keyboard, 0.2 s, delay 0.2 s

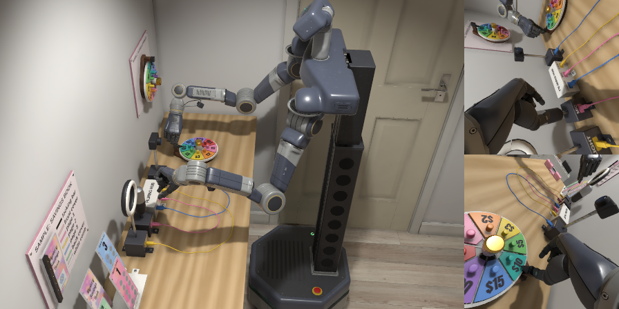R -246 1276 1706, -14 99 1, -4 1 -100, 13, tips 14 27 125, 15 67 125, 7 43 74, -10 40 66, -21 39 59. L -250 1157 1253, -63 77 -12, 19 0 -98, 8, tips 15 -30 124, 15 -63 126, 7 -44 74, -10 -40 66, -22 -40 59. Base. Camera 2148, 0 62 79, 100 -1 0

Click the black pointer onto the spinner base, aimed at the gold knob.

R> f5 w7 L> x1
